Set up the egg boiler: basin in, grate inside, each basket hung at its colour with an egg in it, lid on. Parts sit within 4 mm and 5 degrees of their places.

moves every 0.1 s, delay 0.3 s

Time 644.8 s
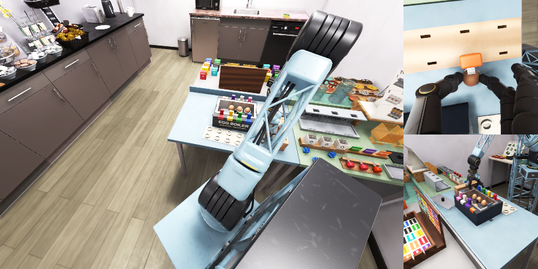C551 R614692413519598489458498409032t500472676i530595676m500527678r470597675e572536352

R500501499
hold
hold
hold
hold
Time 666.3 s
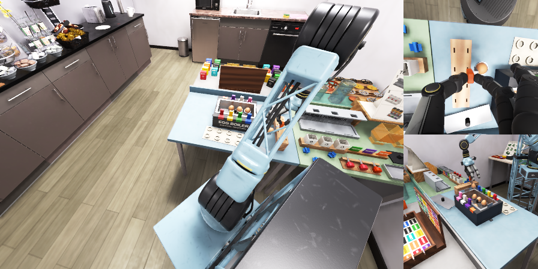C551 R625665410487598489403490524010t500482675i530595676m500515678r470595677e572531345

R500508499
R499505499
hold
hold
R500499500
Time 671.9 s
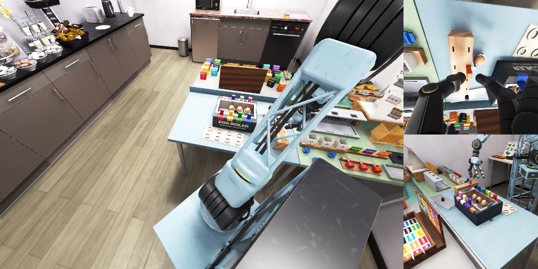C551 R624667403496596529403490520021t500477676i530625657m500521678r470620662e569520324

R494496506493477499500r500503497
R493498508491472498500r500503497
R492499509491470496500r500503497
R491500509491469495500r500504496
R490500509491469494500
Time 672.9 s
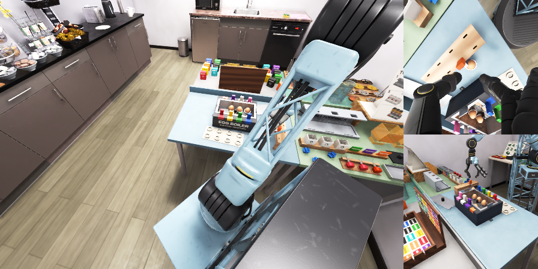C551 R617664409496600499421496439039t500468676i530625657m500530678r470616664e569524335

R497544502499492497500r500505496e519518515
R498537501500498499500r500505496e512515515
R499525501
R500511500
hold
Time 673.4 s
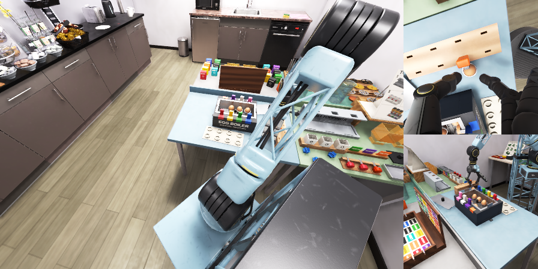C551 R614683411507600493447497415039t500468676i530625657m500530678r470622659e576532343

Rr500502498
hold
R500500500
hold
Rr500503497
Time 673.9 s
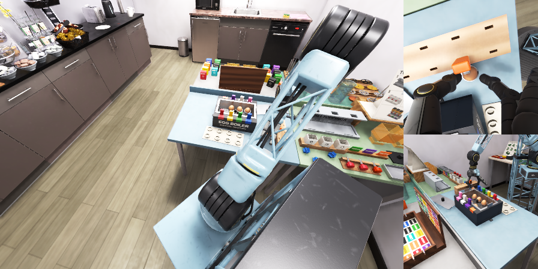C551 R614687412507600493447498415039t500468676i530625657m500530678r470623659e577534344

hold
R500501499
R500506499502500499500
R499510500503500498500
R499513500
R500513500
R500508500
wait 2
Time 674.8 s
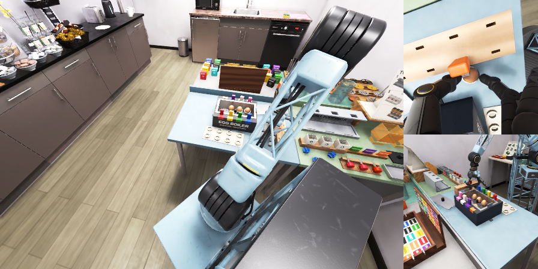C551 R614692412508600495447501415039t500468676i530625657m500530678r470622659e578535346

hold
hold
R500500500t500504500m500497500r500502498
Rt500506500m500495500
hold
Rt500501500m500495500
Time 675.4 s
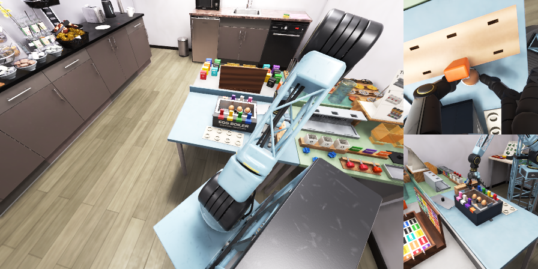C551 R614693412508600496447501415037t500469676i530625657m500529678r470622659e578535346

Rt500503499m500496499
Rt500506498i500497503m500492497r500500499
Rt500509497i500492507m500488496r500495504
Ri500491507r500492506
R500500500i500491507r500493505
Ri500492506r500496503
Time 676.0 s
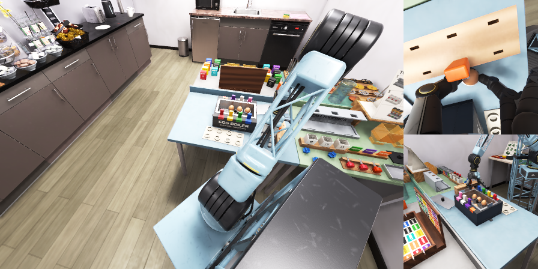C551 R614693412508600496447501415032t500471676i530622659m500526678r470618663e578535346

Rt500508498i500492505r500499500
Ri500492505r500501499
Ri500492505
Ri500492505r500503498
R500499500500500499500i500492504
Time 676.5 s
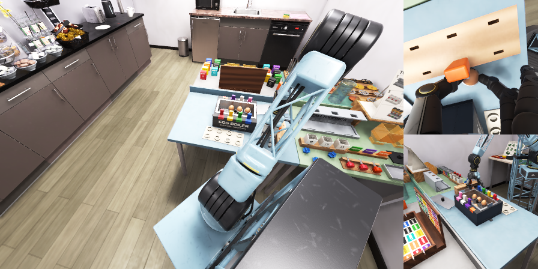C551 R614693412508600496447501415031t500472676i530608669m500526678r470605672e578536347

R499498501497500497500
R497498502494500494500
R496499503491500491500i500496502r500503498
R496500503490500489500
R497500503492500491500
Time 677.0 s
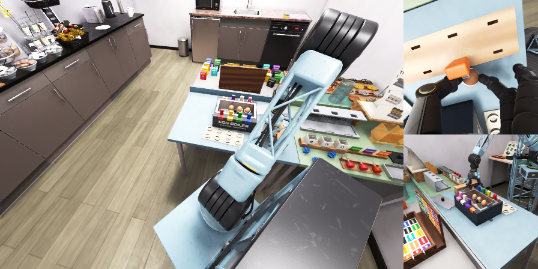C551 R614692412514598490447499415031t500472676i530598675m500526678r470605672e575536350

hold
R500501499
hold
R500501500
hold
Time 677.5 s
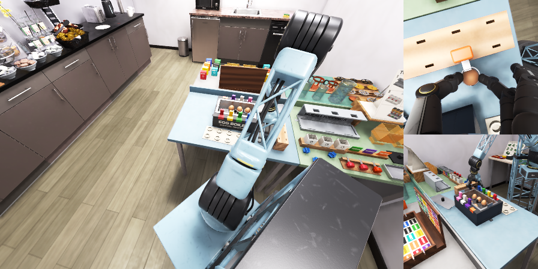C551 R613692413524595481447497416031t500472676i530595676m500526678r470605672e566537358

R500500500
hold
hold
hold
hold
hold
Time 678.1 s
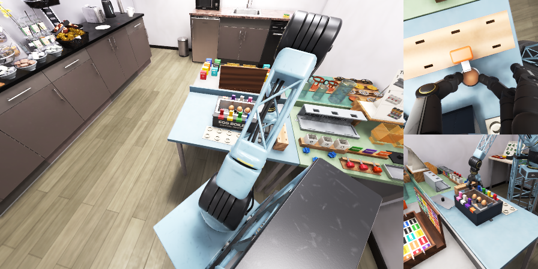C551 R613693413524595481447497415031t500472676i530595676m500526678r470605672e567537358

R500500500500495500500
R500501499500491500500
R500501499500491500500
hold
R500501500500505500500
R500501500500513500500
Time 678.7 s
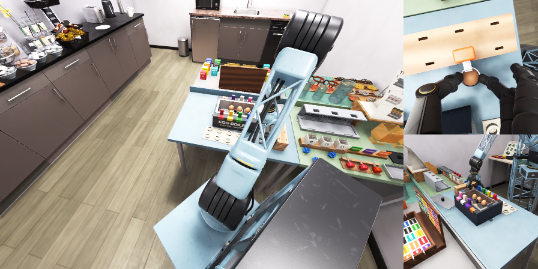C551 R613693413525595484455497411031t500472676i530595676m500526678r470605672e567537358

R500501500500516500500
R500501500500513500500
R499501500500502500500
R499501500500492500500
R499501499500492500500
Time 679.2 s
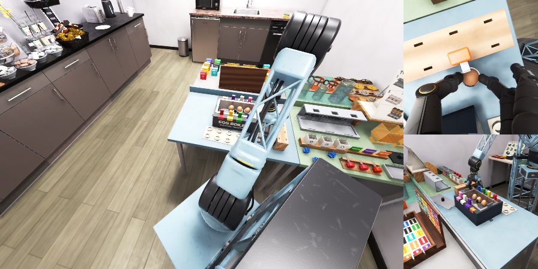C551 R613693413522595480440497420031t500472676i530595676m500526678r470605672e567538359

R500501499500496500500
R500501500
hold
hold
hold
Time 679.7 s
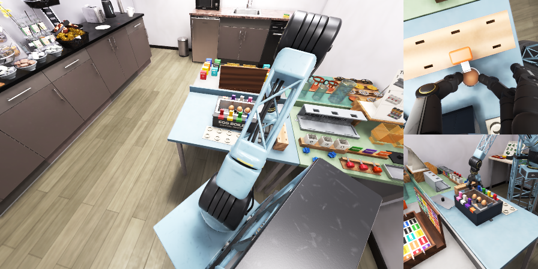C551 R613693413524595482447497415031t500472676i530595676m500526678r470605672e566537359

hold
R500501500499495500500
R500501500499492500500
R500501500500501500500
R500501500500511500500
R500501500500507500500
R499500500500499500500
R499500499500497500500
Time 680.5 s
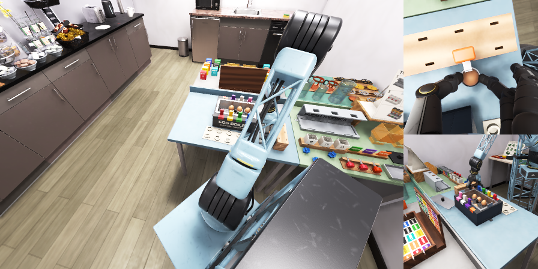C551 R613693413524595482448497415031t500472676i530595676m500526678r470605672e567538359

hold
hold
hold
hold
hold
